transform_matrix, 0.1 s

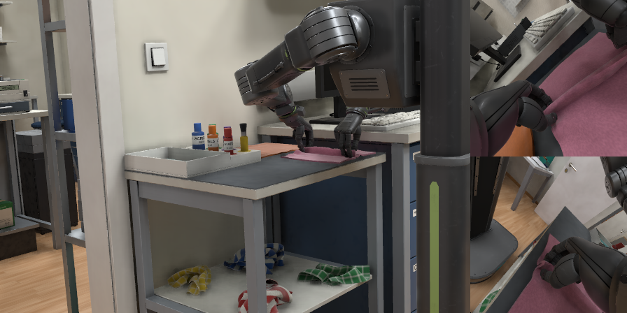R 307 -222 813, 0 1 -100, -1 100 1, 6, tips 14 34 102, 19 52 105, 5 52 104, -8 34 49, -18 33 44. L 481 -223 813, 0 0 -100, -1 100 0, 7, tips 14 -33 103, 19 -54 105, 5 -51 104, -8 -34 49, -18 -34 44. Base. Camera -671 1260 1095, 69 -71 -15, -72 -69 -5
right matrix: -1.000 -0.006 -0.002 0.307 -0.006 1.000 0.006 -0.222 0.002 0.006 -1.000 0.813; gripper: 0.006; thumb: 0.014 0.034 0.102; index: 0.019 0.052 0.105; middle: 0.005 0.052 0.104; ring: -0.008 0.034 0.049; little: -0.018 0.033 0.044
left matrix: -1.000 -0.011 0.002 0.481 -0.011 1.000 -0.004 -0.223 -0.002 -0.004 -1.000 0.813; gripper: 0.007; thumb: 0.014 -0.033 0.103; index: 0.019 -0.054 0.105; middle: 0.005 -0.051 0.104; ring: -0.008 -0.034 0.049; little: -0.018 -0.034 0.044
base: 0.000 0.000 0.000

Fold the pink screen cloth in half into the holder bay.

right matrix: -1.000 -0.007 -0.002 0.307 -0.007 1.000 0.002 -0.223 0.002 0.003 -1.000 0.810; gripper: 0.015; thumb: 0.013 0.025 0.104; index: 0.019 0.055 0.106; middle: 0.005 0.057 0.105; ring: -0.008 0.034 0.052; little: -0.018 0.033 0.046
left matrix: -1.000 -0.009 0.001 0.481 -0.009 1.000 0.003 -0.222 -0.001 0.003 -1.000 0.810; gripper: 0.014; thumb: 0.013 -0.025 0.104; index: 0.020 -0.055 0.105; middle: 0.005 -0.055 0.105; ring: -0.008 -0.034 0.052; little: -0.018 -0.034 0.045
